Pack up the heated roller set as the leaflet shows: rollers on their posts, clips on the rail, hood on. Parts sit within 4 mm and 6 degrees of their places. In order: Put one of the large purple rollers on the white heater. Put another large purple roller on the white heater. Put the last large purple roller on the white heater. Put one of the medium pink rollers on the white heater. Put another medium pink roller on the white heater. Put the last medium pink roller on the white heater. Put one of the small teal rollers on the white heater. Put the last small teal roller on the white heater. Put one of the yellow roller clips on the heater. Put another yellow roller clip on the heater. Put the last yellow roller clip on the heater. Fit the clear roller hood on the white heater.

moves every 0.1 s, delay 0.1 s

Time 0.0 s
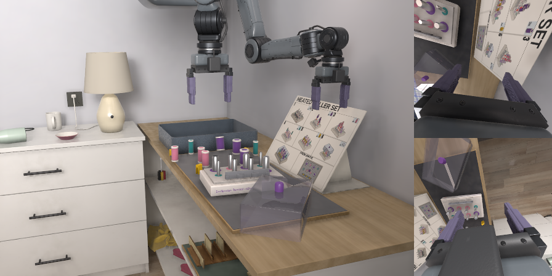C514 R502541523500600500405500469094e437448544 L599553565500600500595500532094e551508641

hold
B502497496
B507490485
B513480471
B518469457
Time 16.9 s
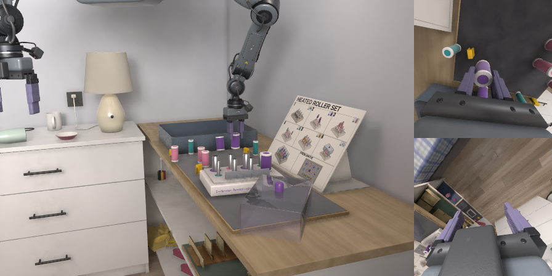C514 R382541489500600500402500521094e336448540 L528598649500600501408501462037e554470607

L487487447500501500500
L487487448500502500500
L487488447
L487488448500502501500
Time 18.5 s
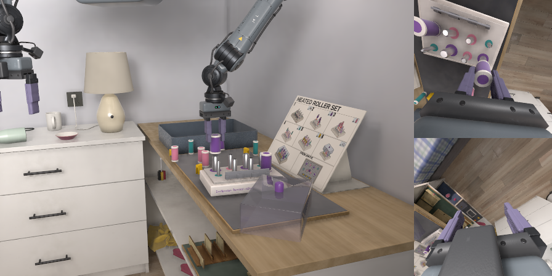C514 R382541489500600500402500521094e336448540 L507581570500600500405500468037e560455576

hold
hold
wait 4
L501505500
L501510500
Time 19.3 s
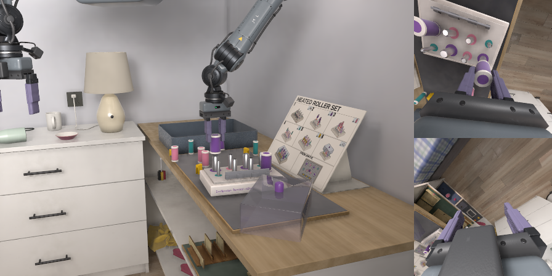C514 R382541489500600500402500521094e336448540 L507582570500600500405500468037e560455576

L500511500
L500511500
L500516500e495512498
L500521500
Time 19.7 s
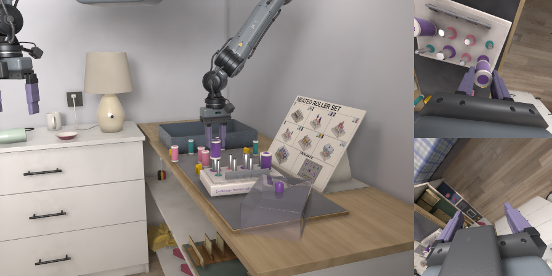C514 R382541489500600500402500521094e336448540 L507588570500600500405500468037e559460576

L500521500
L500519501
L500513500
L500507500500500500510
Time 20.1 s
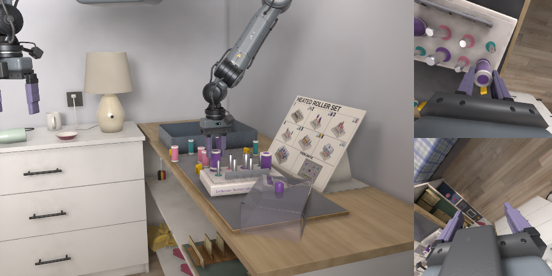C514 R382541489500600500402500521094e336448540 L507596570500600500405500468037e556466577

L500503500500500500509
L500501500
hold
hold
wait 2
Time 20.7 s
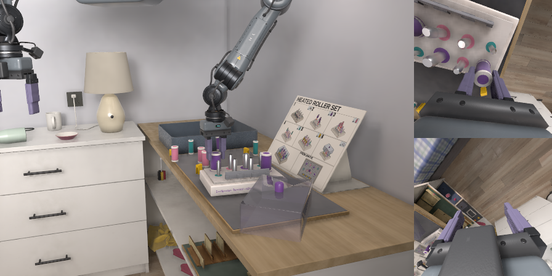C514 R382541489500600500402500521094e336448540 L507597570500600500405500468037e556466577

hold
hold
hold
L500484503501500500512
L500470509502500501500
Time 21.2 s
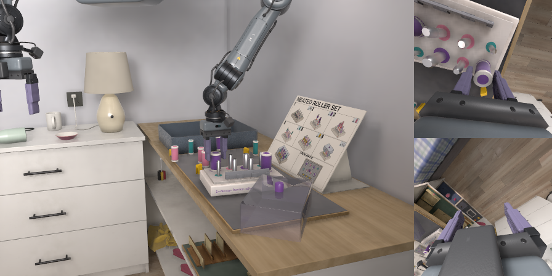C514 R382541489500600500402500521094e336448540 L507596571500600500405500468046e557464577

L503474526504500501500
L504487545507500502500
L503496555508500503500
L504500555508500503500
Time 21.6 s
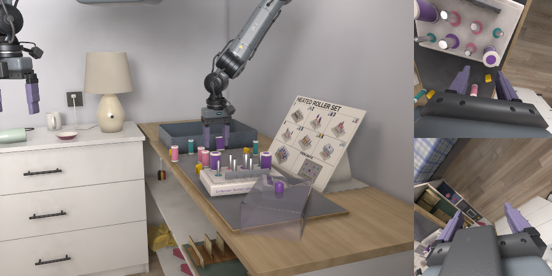C514 R382541489500600500402500521094e336448540 L508587585498600508405500468058e560457578

L504502555508500503500
L504503555507499503500
L504503555507499503500
L504503555508500503500
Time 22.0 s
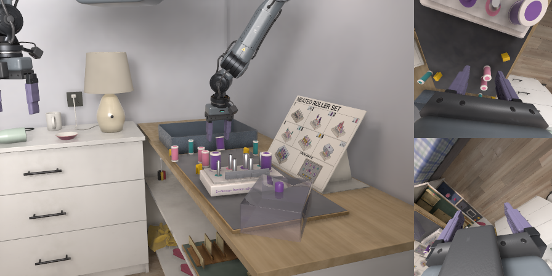C514 R382541489500600500402500521094e336448540 L510588606494598518405500468058e560458582

L503503555508500503500
L503503555508500503500
L504503555508500503500
L504503555508500502500
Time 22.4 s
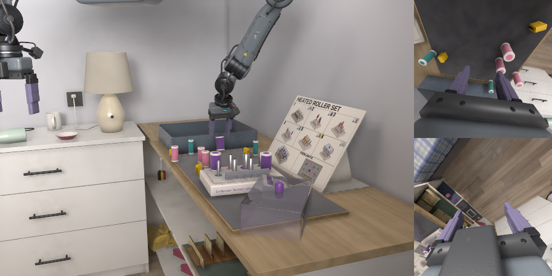C514 R382541489500600500402500521094e336448540 L512589630490595530405500468058e560461587

L504502555508500502500
L504502555508500503500
L504503554507500503500
L504504553507500503500
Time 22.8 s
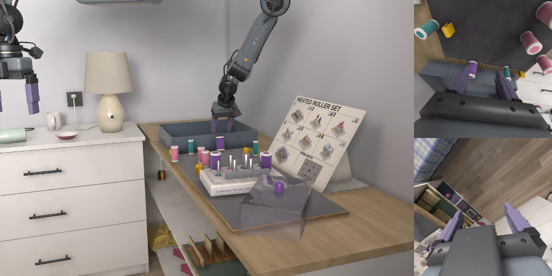C514 R382541489500600500402500521094e336448540 L514590657486590542405500468058e556468597

L503507544507499502500
L502508533506499501500
L501506517503500501500
L501502506
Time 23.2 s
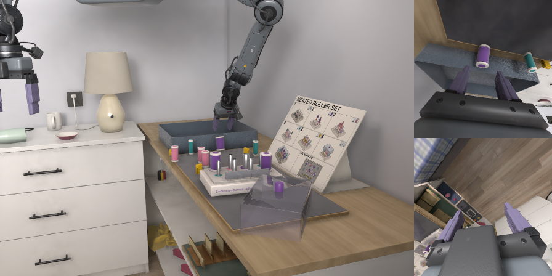C514 R382541489500600500402500521094e336448540 L515593675482585550406500467058e553473603

hold
hold
L498508499499501500500
L497517499498503499500
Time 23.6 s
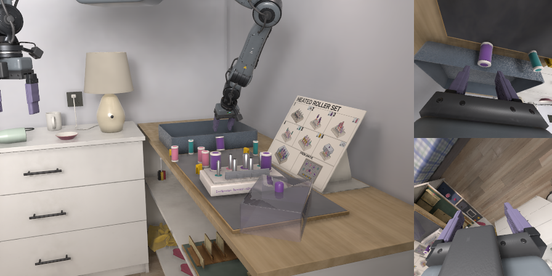C514 R382541489500600500402500521094e336448540 L516594675482585550406500467058e553473603

L496522503498502499500
L496522508
L497518509
L497514507500501500460
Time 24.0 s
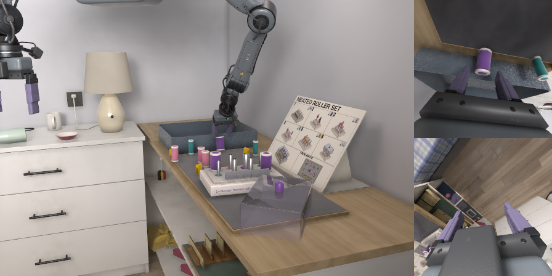C514 R382541489500600500402500521094e336448540 L514603678484586549405500469058e546481607

L499509504500501500460
L500504502500500500460
L500501501
hold
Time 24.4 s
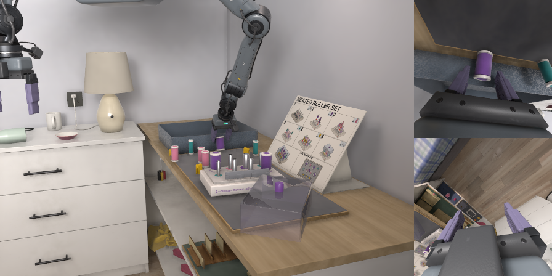C514 R382541489500600500402500521094e336448540 L514606679484586549405500470051e544483609

L500500500500500500460
L500500500500500500490
L500500500500500500490
L500500500500500500490
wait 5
L501485496500498500500
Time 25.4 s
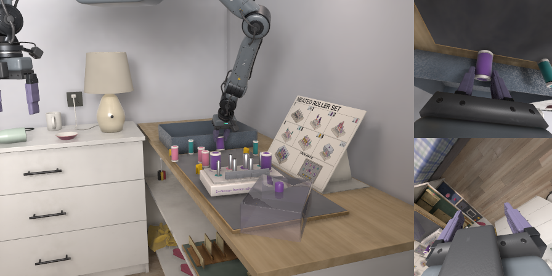C514 R382541489500600500402500521094e336448540 L513607679484586549405500469037e544483609

L502470489501495500500
L508470473502491501500
L509478458503488502500
L509483450504486502500
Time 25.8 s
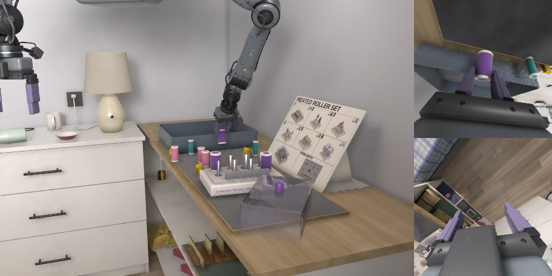C514 R382541489500600500402500521094e336448540 L516595668478585548409500458037e554472600

L510487448504486502500
L511489448503486502500
L511490448503486503500
L511490448503486503500
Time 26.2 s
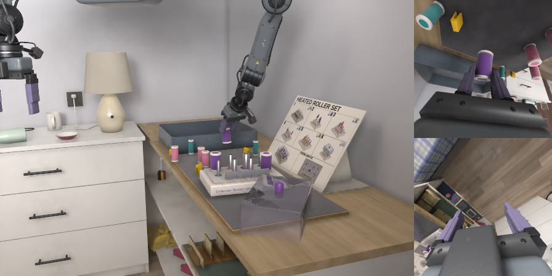C514 R382541489500600500402500521094e336448540 L520590645465581547420500440037e559462590

L511490447503486503500
L511489447503486503500
L511490447502486503500
L511490447502486503500
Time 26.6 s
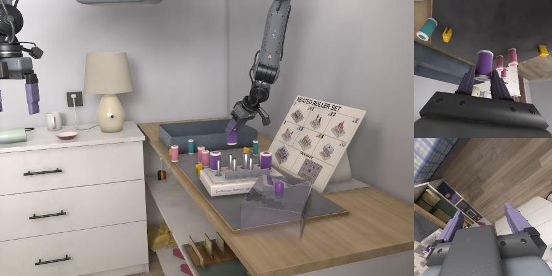C514 R382541489500600500402500521094e336448540 L524585622452578541435500424037e562454583

L511490447502486503500
L511489447502486503500
L511489447502486503500
L511491447501486504500
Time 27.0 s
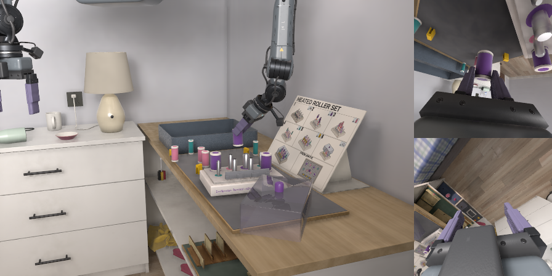C514 R382541489500600500402500521094e336448540 L528581601442575533450500413037e562450580

L511492447501486504500
L510495455501488503500
L508499464501491502500
L503501481501495501500
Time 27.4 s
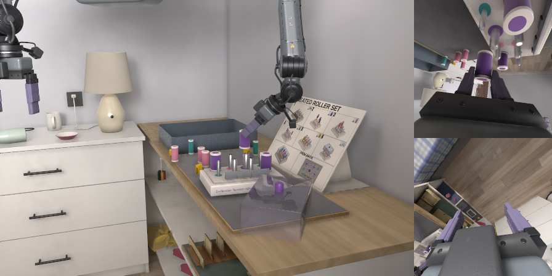C514 R382541489500600500402500521094e336448540 L533578580433571522468500405037e562449578

L500500494500498501500
L500500500
hold
L500501500
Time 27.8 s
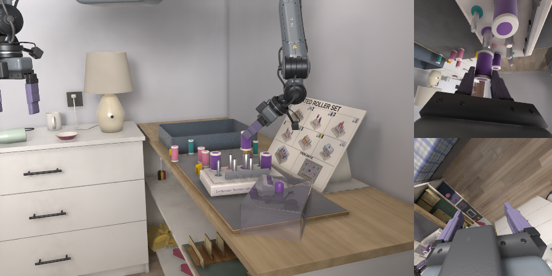C514 R382541489500600500402500521094e336448540 L533578577432570521471500404037e562451577

L501505501500500499500
L501509501
L501510501
L500510500
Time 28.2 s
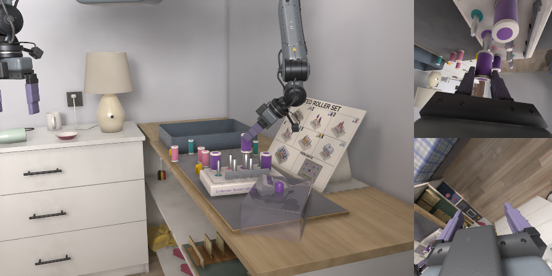C514 R382541489500600500402500521094e336448540 L533581577432571521471500404037e561453578

L500510500
L500510500
L500515500
L500520500
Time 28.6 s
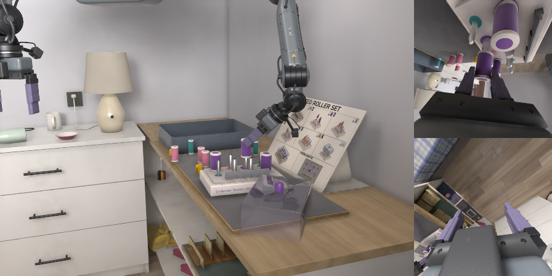C514 R382541489500600500402500521094e336448540 L534586577432571520471500404037e559460578

L500520500
L501517500
L501511500
L500506500500500500510
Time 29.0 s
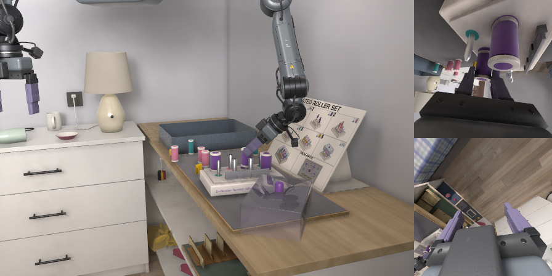C514 R382541489500600500402500521094e336448540 L533594577432571521471500404037e555468578

L500503500500500500509
hold
hold
hold
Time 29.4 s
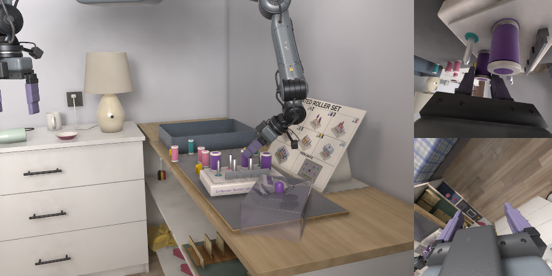C514 R382541489500600500402500521094e336448540 L533594577432571521471500404046e554469578

hold
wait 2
L501484500499501498504
L499469503499502496500
L493469515498504492500
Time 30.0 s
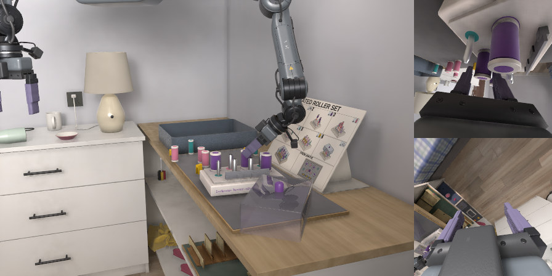C514 R381541489500600500402500521094e336448540 L533592577433571520470500404046e556466578

L480479527496507489500
L471493535495508487500
L470504537494508487500
L470509540494508487500
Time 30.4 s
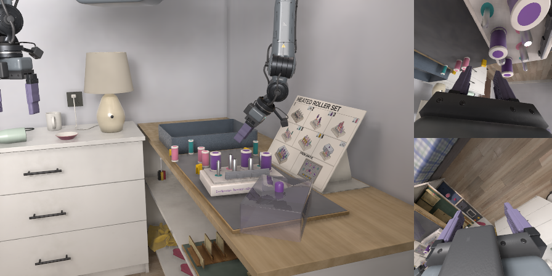C514 R382541489500600500402500521094e336448540 L526583587448582522461500408050e563448579

L470511540494508486500
L471511539493508486500e496518510
L471511538492508487500
L471511537492508487500
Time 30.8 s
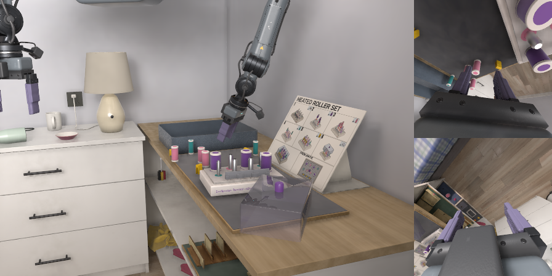C514 R382541489500600500402500521094e336448540 L513587605468593518450500413050e562452583

L471511539492508487500
L471512537491509487500
L472513536491508487500
L477515529492507489500
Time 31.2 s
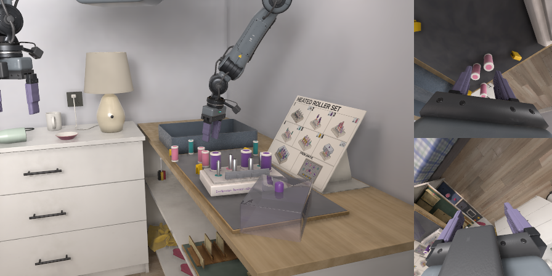C514 R382541489500600500402500521094e336448540 L499593623490599507438499421050e555471599

L484516520494506492500
L493511509
L498504503499501498500
hold
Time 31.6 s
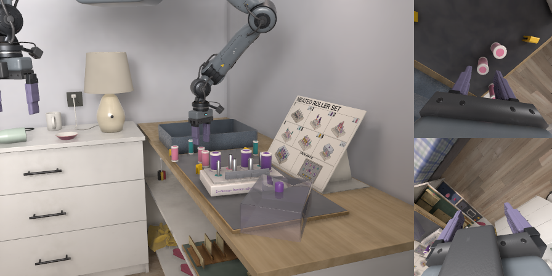C514 R382541489500600500402500521094e336448540 L493598631500600500433500426050e549478606

L500500500
L500502500
L500510499
L499519499499500501500
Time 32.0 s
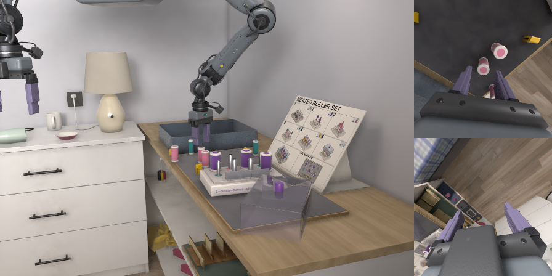C514 R382541489500600500402500521094e336448540 L494599631501600500433501426050e548479606

L499521500
L500518501500500500460
L501511500501500500460
L500505499500500500460
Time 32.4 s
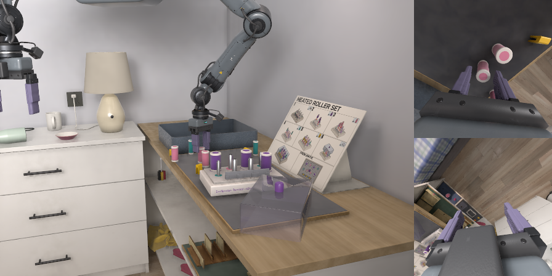C514 R382541489500600500402500521094e336448540 L493607631500600499433500426050e544483608

L501502499500500500460
L500500500500500500467
L500500500
hold
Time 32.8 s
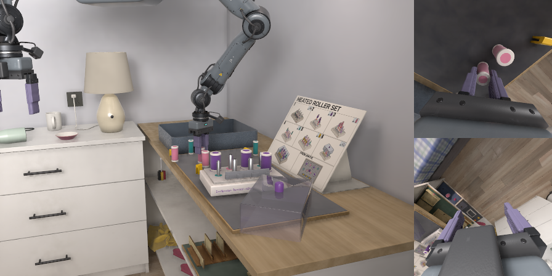C514 R382541489500600500402500521094e336448540 L494608631500600499433500426029e544484608

hold
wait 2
L500484500500498500500
L501468499500497500500
L504458495500496500500
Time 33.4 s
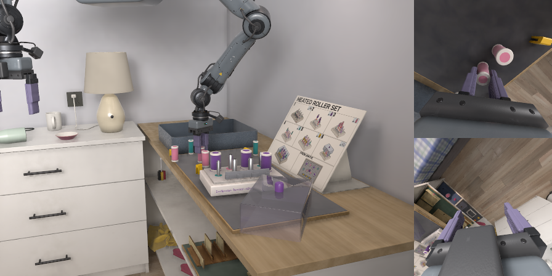C514 R382541489500600500402500521094e336448540 L493603631500600500434500425029e547480607

L506456489500494500500
L510461478500493500500
L515469469500493500500
L519481460500494500500
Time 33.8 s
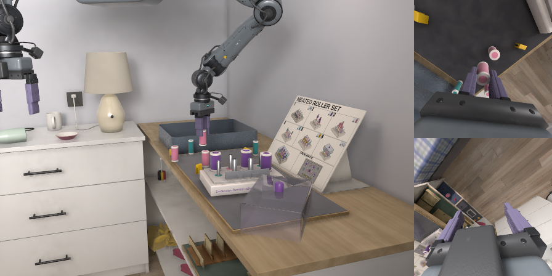C514 R382541489500600500402500521094e336448540 L496587626500600500440500420029e554471602

L521492456500494500500
L522496455500493500500
L522496455500493501500
L523496455500494500500
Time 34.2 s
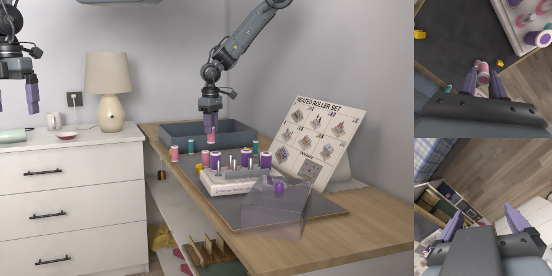C514 R382541489500600500402500521094e336448540 L505582607500600500448500414029e561459590

L522496455500494500500
L521496455500494500500
L522497456501494500500
L518501463501495500500
